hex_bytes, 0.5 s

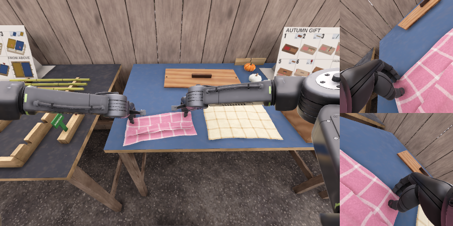R 68 466 452, 0 100 3, -11 -3 99, 19, tips 13 24 104, 18 55 105, 3 56 105, -11 57 102, -23 58 92. L -165 467 415, 0 100 3, 12 3 -99, 22, tips 12 -22 104, 18 -56 105, 3 -57 105, -11 -57 103, -23 -59 92. Base. Head 0 46. Camera 483, 0 72 69, 100 0 0

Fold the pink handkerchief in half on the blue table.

808800833800800800BAA8008008008008008008008008008008008008008008007FB80282F800800800BB7800800800800800800800800800800800800800800800800800800800800
